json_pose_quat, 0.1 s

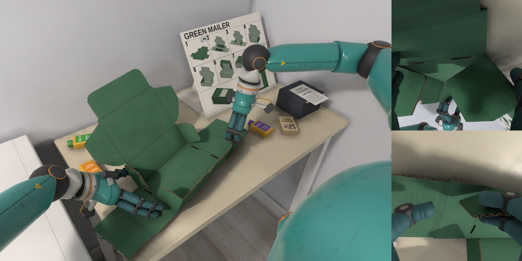R 492 -200 67, 0 18 -98, -54 83 15, 47, tips 0 -33 131, 12 30 130, -12 31 131. L 508 110 33, -3 -77 -64, 100 -4 0, 126, tips 0 76 145, 12 -75 146, -12 -75 146. Base. Camera 62 297 617, 60 -49 -64, -62 -78 2
{"right": {"position": [0.492, -0.200, 0.067], "rotation": [0.024, -0.280, 0.956, 0.088], "gripper": 0.047, "thumb": [0.000, -0.033, 0.131], "index": [0.012, 0.030, 0.130], "middle": [-0.012, 0.031, 0.131]}, "left": {"position": [0.508, 0.110, 0.033], "rotation": [0.293, 0.653, 0.627, -0.307], "gripper": 0.126, "thumb": [0.000, 0.076, 0.145], "index": [0.012, -0.075, 0.146], "middle": [-0.012, -0.075, 0.146]}, "base": [0.000, 0.000, 0.000]}

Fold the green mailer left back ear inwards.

{"right": {"position": [0.500, -0.211, 0.065], "rotation": [0.014, -0.202, 0.975, 0.094], "gripper": 0.041, "thumb": [0.000, -0.035, 0.132], "index": [0.012, 0.032, 0.131], "middle": [-0.012, 0.032, 0.131]}, "left": {"position": [0.508, 0.110, 0.032], "rotation": [0.293, 0.654, 0.626, -0.307]}}
